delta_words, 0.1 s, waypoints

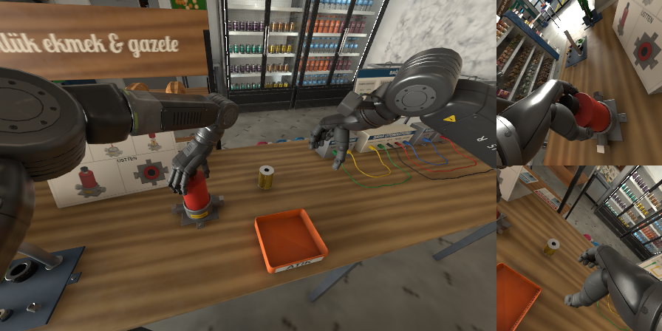R 206 254 355, 0 100 0, -31 0 95, 77, tips 15 1 124, 21 93 125, 4 93 125, -12 94 122, -27 95 107. L -159 356 350, 0 100 0, 80 0 60, 73, tips 16 -4 124, 21 -92 125, 3 -91 126, -13 -83 122, -28 -85 110. Base. Camera 499, 1 64 77, 100 -2 0

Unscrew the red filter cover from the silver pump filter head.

R right 0 cw 1 close 1t500500500i500500500m500500500r500500500l500500501 L right 0 cw 7 open 2t500502500i500498500m500498500r500497500l500498500 B500500500
